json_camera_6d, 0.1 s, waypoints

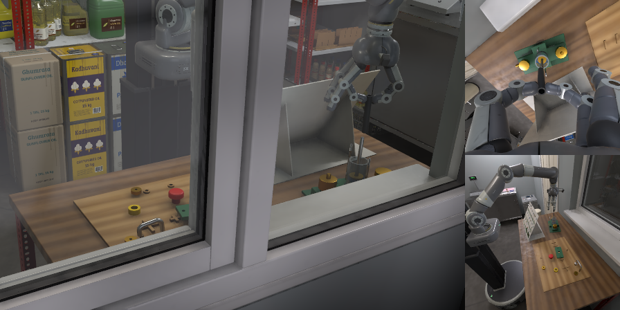R 341 -134 1597, -6 90 43, -100 -6 0, 9, tips 0 -19 157, 30 95 176, 0 14 159, -30 95 176. Base. Camera 1641, 6 -90 -43
{"arm": {"position": [0.341, -0.134, 1.597], "rotation": [-0.026, 0.426, -0.904, -0.998, -0.063, -0.001], "gripper": 0.009, "thumb": [0.000, -0.019, 0.157], "index": [0.030, 0.095, 0.176], "middle": [0.000, 0.014, 0.159], "ring": [-0.030, 0.095, 0.176]}, "base": [0.000, 0.000, 0.000]}

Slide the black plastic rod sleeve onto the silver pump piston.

{"arm": {"position": [0.340, -0.124, 1.601], "rotation": [-0.026, 0.426, -0.905, -0.996, -0.088, -0.012], "gripper": 0.000, "thumb": [0.000, -0.009, 0.151], "index": [0.030, 0.094, 0.176], "middle": [0.000, -0.004, 0.149], "ring": [-0.030, 0.095, 0.176]}, "base": [0.001, 0.000, 0.000]}
